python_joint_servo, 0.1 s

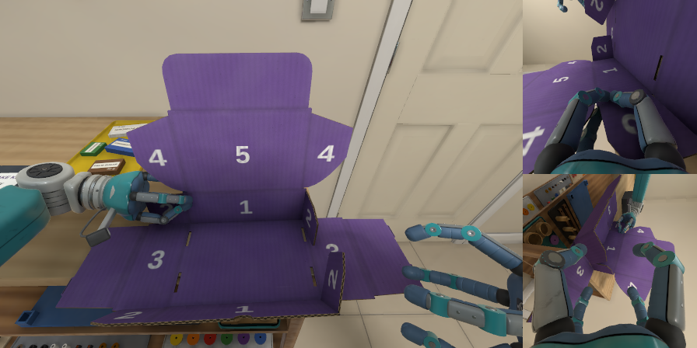R joints -27 34 -16 125 88 -42 -28, 259 -163 116, 44 84 -31, 73 -13 67, 83, tips 0 -48 123, 48 0 123, 0 48 123, -47 0 123. L joints 16 10 2 66 89 -86 -53, 429 135 61, 7 -98 -20, -72 9 -69, 2, tips 0 8 121, 8 0 122, 0 -7 122, -6 0 122. Torso joints 606. Base. Head 0 40. Camera 158 0 350, 77 0 -64, 0 -100 0
right.servo_j([-0.475, 0.592, -0.280, 2.182, 1.542, -0.734, -0.485])
right.gripper.move(0.083)
right.move_thumb(0.000, -0.048, 0.123)
right.move_index(0.048, 0.000, 0.123)
right.move_middle(0.000, 0.048, 0.123)
right.move_ring(-0.047, 0.000, 0.123)
left.servo_j([0.271, 0.177, 0.031, 1.145, 1.558, -1.498, -0.923])
left.gripper.move(0.002)
left.move_thumb(0.000, 0.008, 0.121)
left.move_index(0.008, 0.000, 0.122)
left.move_middle(0.000, -0.007, 0.122)
left.move_ring(-0.006, 0.000, 0.122)
torso.move(0.606)
base.move(0.000, 0.000, 0.000)
head.move(0.001, 0.701)

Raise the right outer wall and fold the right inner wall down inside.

right.servo_j([-0.568, 0.552, -0.217, 2.068, 1.695, -0.736, -0.716])
right.gripper.move(0.084)
right.move_thumb(0.000, -0.049, 0.123)
right.move_index(0.049, 0.000, 0.123)
right.move_middle(0.000, 0.049, 0.123)
right.move_ring(-0.048, 0.000, 0.123)
left.servo_j([0.273, 0.178, 0.026, 1.126, 1.543, -1.493, -0.938])
left.gripper.move(0.000)
left.move_thumb(0.000, -0.016, 0.102)
left.move_index(-0.026, 0.000, 0.090)
left.move_middle(0.000, 0.028, 0.089)
left.move_ring(0.030, 0.000, 0.087)
